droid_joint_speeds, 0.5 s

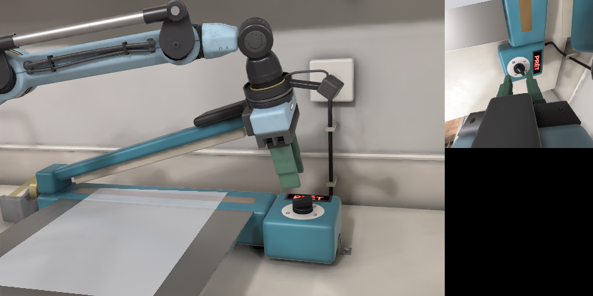R joints -15 63 84 10 78 -168, 584 194 144, 15 22 -96, -5 98 22, 32. Camera 718 -471 378, -33 90 -27, 94 32 -7

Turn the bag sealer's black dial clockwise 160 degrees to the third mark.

[-0.02, 0.10, 0.09, 0.00, -0.03, 0.01, 0.66]
